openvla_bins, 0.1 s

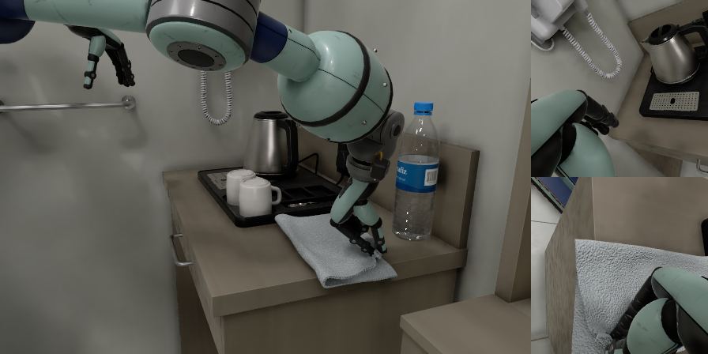R 183 120 692, 55 80 25, -76 36 54, 0, tips 15 36 126, 16 53 126, 7 45 63, -10 43 56. L -337 -206 891, 0 96 27, -44 25 -86, 96, tips 15 12 123, 21 -106 124, 4 -106 125, -13 -107 122. Camera 1135, 0 -96 -27

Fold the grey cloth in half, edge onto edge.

128 128 128 128 128 128 0 128 128 128 128 128 128 128 128 128 128 128 128 128 128 128 128 128 128 255 128 128 128 128 128 128 128 128 128 128 128 128
